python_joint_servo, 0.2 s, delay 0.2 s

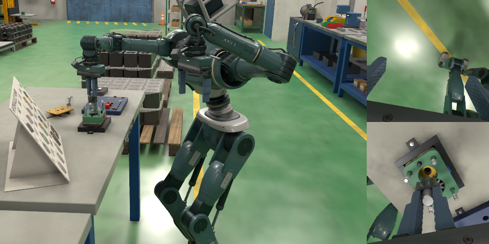R joints 92 38 -83 93 -88 98 15, 493 -169 162, 0 0 -100, 65 -76 0, 15. L joints 150 79 -122 103 106 -114 31, 351 438 294, 0 1 -100, 12 -99 -1, 110. Torso joints 392. Base. Camera 970 1476 623, -46 -82 -33, -88 48 3
right.servo_j([1.605, 0.655, -1.452, 1.619, -1.537, 1.712, 0.258])
right.gripper.move(0.015)
left.servo_j([2.610, 1.387, -2.124, 1.806, 1.847, -1.998, 0.545])
left.gripper.move(0.110)
torso.move(0.392)
base.move(0.000, 0.000, 0.000)

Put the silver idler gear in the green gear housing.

right.servo_j([1.554, 0.665, -1.474, 1.635, -1.580, 1.659, 0.259])
right.gripper.move(0.000)
left.servo_j([2.611, 1.388, -2.124, 1.807, 1.847, -1.998, 0.545])
